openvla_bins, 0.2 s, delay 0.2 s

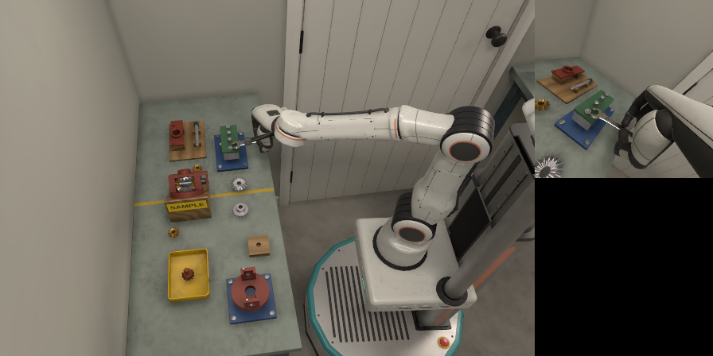R -26 -119 1400, -15 47 87, -27 -86 43, 0, tips 25 53 154, 26 80 157, 9 64 90, -15 61 79, -31 59 73. Base. Camera 1147, 0 -59 -81

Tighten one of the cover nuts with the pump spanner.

128 128 129 128 128 128 1 127 128 129 128 127 128 128 128 127 128 128 128 128 128 128 128 128 128
